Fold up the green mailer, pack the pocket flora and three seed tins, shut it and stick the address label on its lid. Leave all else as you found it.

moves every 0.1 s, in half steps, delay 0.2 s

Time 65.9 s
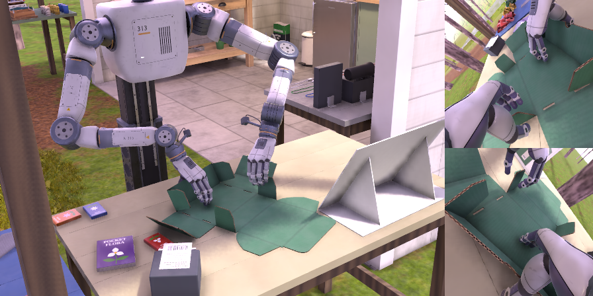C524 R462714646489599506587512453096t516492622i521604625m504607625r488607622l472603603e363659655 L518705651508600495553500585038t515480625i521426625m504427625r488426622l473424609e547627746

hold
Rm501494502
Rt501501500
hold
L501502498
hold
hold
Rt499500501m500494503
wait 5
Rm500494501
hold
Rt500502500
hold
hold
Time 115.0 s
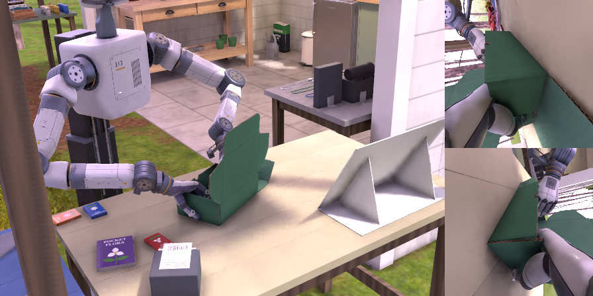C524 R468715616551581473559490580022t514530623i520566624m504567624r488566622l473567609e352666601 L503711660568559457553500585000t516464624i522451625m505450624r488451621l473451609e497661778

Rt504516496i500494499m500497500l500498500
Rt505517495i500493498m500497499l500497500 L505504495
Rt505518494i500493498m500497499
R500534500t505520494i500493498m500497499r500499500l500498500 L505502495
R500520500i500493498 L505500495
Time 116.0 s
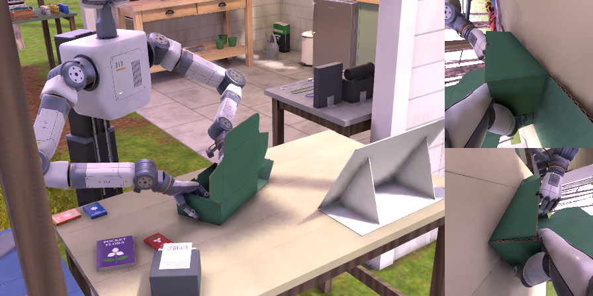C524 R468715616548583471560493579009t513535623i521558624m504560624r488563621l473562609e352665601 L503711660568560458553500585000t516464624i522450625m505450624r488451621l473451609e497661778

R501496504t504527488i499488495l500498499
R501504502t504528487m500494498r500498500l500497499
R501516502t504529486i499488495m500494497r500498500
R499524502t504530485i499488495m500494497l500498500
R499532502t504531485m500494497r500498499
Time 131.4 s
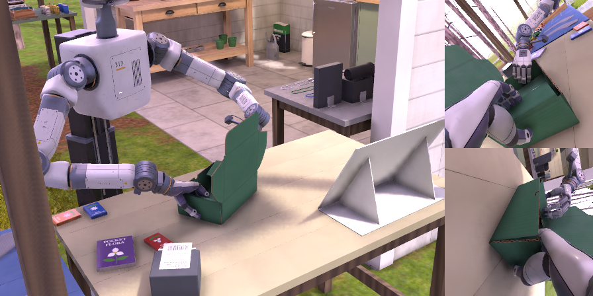C524 R468716616550582473558490581006t512535624i521555624m504558624r487559621l472560610e352665601 L497703662485594470542533584056t515488624i521418626m504417626r488417622l472415609e498660773

Rm500498499
L499504496506500498500m500501500
hold
hold
Lm500501500
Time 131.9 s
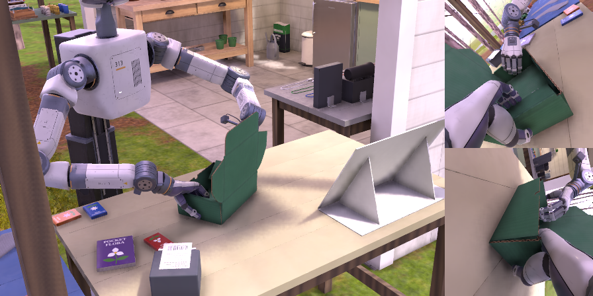C524 R468716616550582473558491581006t512535624i521555624m504557624r487559621l472560610e352665601 L496706661493599487546515588056t515488624i521418625m504417626r488417622l472415609e502654767

hold
L502504499499500496500t500495500i500505500r500505500l500506500
L501506502495500489500
L501508504494498485500t500499500i501500500r500506500l500505500
L502508506493498483500t500493500i500502500m500502500
L501510504493498483500
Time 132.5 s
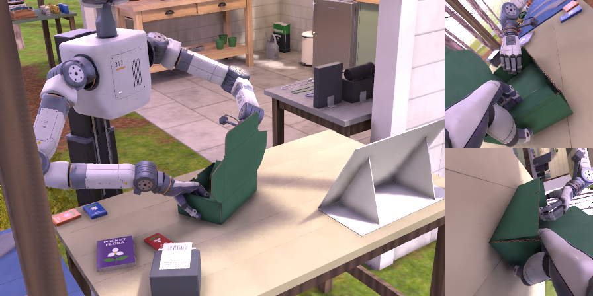C524 R468716616550582473558490581006t512535624i521555624m504557624r487559621l472560610e352665601 L497706662498599485547514587053t515487624i521420626m504418625r488421622l473420609e502654768

L501510504491498482500t500493499i500504499m500503499r500502500l500502500
L501510504492498484500t500494499i500506499m500503499r500503500l500503500
L501508504492498484500t500494499i500506499m500503499l500503500
L503508503493498483500t501493499i500507500m500503500
L501508504493498481500i500507500r500502500l500502500
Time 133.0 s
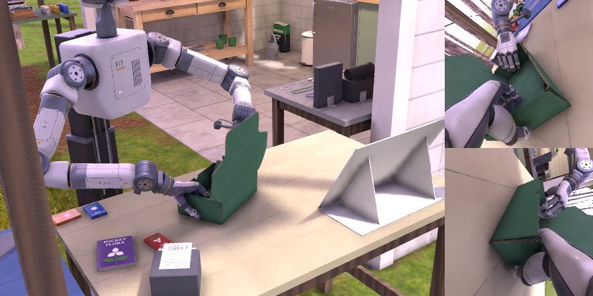C524 R468716616550582473559491581006t512535624i521555624m504557624r487559621l472560610e352665601 L497708663513597479547513587045t515481624i521421625m504422625r488426622l473423609e501654773

L501510504493498481500i500508500m500503501l500502500
L502510506492498484500t500494500i499508499m500503500r500503500l500503500
L503508505492500484500t500494500i499508499m500504500l500503500
L503508505492500484500t500491499m500504499r500503500l500503500e494506516
L503508505493498483500t500491498i500508499m500504499r500503500l500503500e493508514
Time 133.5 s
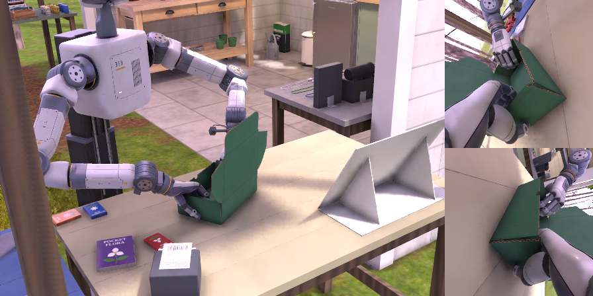C524 R468716616550582473558491581006t512535624i521555624m504557624r487559621l472560609e352665601 L498709664527593473547512587035t516475623i521426625m504426625r488428622l473426609e500656777

L503510505493498483500t500491498i500510499m500504500r500504500l500503500
L503510505491498482500t501491498i500511498m500505499l500503500
L503510505491498482500t501491498i500512498m500506499r500503499
L503512505495498487500t501489497i499513497m500506499r500504499l500503500
L505514503t501489497i499514497m500506499
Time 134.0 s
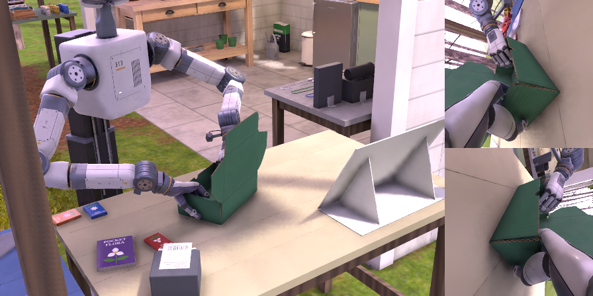C524 R468716616550582473559491581006t512535624i521555624m504557624r487559621l472560609e352665601 L498711665542584466548511587024t515468623i521429625m504430625r488433622l473431609e497659782

L504514501t502488496i499514496m500507498l500502500
Lt503487496i499514496m500507498r500504499l500502500
Lt503487496i499514496
Lt504486496m500506498r501504499
Lt504485495i500514496m500506498
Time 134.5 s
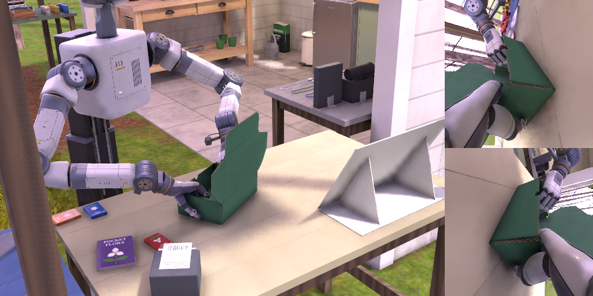C524 R468716616550582473559491580006t512535624i521555624m504557624r487559621l472560610e352665601 L499712666546582464548511587017t514465622i521433625m504433625r487435622l473435609e495662783

Lt504484494i500514496m500507498r501504499l500501500
L504506499500500500500t505483494i500515496r500504499
Ri499499500 Lt505482494i499515496m501507498
Lt505481493i499516495m501508497r500505499l500501500
Lt505480492i499517495m501509497l500502500
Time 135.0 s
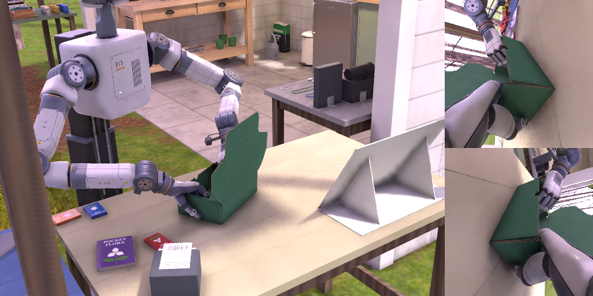C524 R468716616550582473559491580006t512535624i521555624m504557624r487559621l472560610e352665601 L499712666546581464548511587014t514464622i522435625m504435625r488436622l473436609e495662783

Lt505479492
Lt506478491i499517494m500509497r500506498
Ri500498499 Lt506477490i498517493
Lt506476489i498518493m500509496l500501500
L501508496
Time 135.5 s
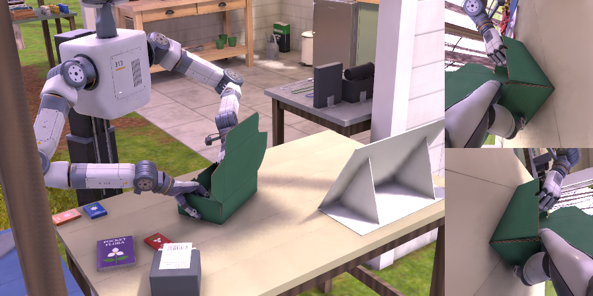C524 R468716616550582473559491580006t512535624i520555624m504557624r487559621l472560610e352665601 L499712666546581464549511587012t514463622i522436625m504436625r487437622l473437609e495662784

L501510496t507475489m500509496r501506498l500502500
Ri500499500 L501512496
hold
hold
hold
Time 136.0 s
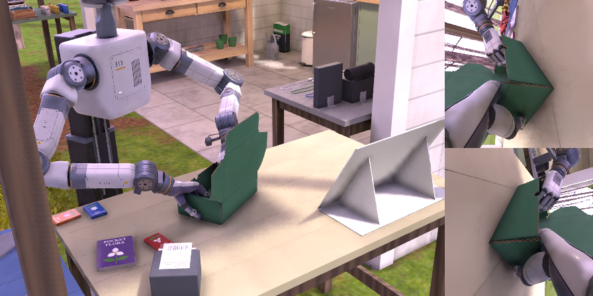C524 R468716616550582473559491580006t512535624i520555624m504557624r487559621l472560610e352665601 L499713666546581464549511587010t514462621i521438625m504437624r487437622l472438609e495662784

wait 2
L501502496
L501496496t509476489l500503499
L501494496
L501496496
hold
